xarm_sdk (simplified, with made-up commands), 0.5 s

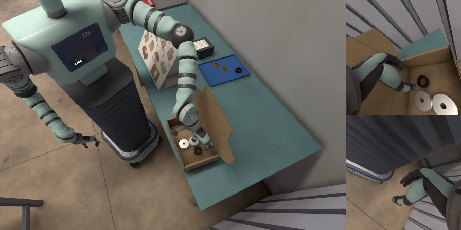R 101 -265 611, 4 -29 -96, 36 90 -26, 39, tips 13 13 105, 18 65 106, 4 65 106. L 633 100 884, 1 0 -100, -99 -15 -1, 50, tips 13 -7 105, 18 -70 106, 3 -70 106. Base. Camera 730 -156 1589, -36 35 -87, 73 68 -3
right.set_servo_cartesian([101.0, -265.0, 610.9, -164.9, 8.0, 160.3])
right.set_gripper_position(414)
right.move_thumb(12.7, 13.4, 104.6)
right.move_index(17.7, 65.2, 105.6)
right.move_middle(3.8, 65.4, 105.7)
left.set_servo_cartesian([632.7, 99.6, 884.2, -179.4, -0.1, -81.4])
left.set_gripper_position(528)
left.move_thumb(12.9, -7.1, 104.7)
left.move_index(18.2, -70.0, 105.8)
left.move_middle(3.4, -69.6, 105.7)
base.move(0.0, 0.0, 0.0)

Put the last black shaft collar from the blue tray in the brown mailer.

right.set_servo_cartesian([100.9, -265.1, 611.2, -164.9, 8.0, 160.3])
right.set_gripper_position(417)
right.move_thumb(12.3, 13.1, 104.6)
right.move_index(17.6, 64.6, 106.0)
left.set_servo_cartesian([595.8, 121.2, 989.6, -180.1, 0.1, -93.1])
left.set_gripper_position(745)
left.move_thumb(12.9, 1.9, 104.7)
left.move_index(18.2, -81.3, 105.7)
left.move_middle(3.4, -80.6, 105.7)
base.move(0.0, 0.1, 0.0)
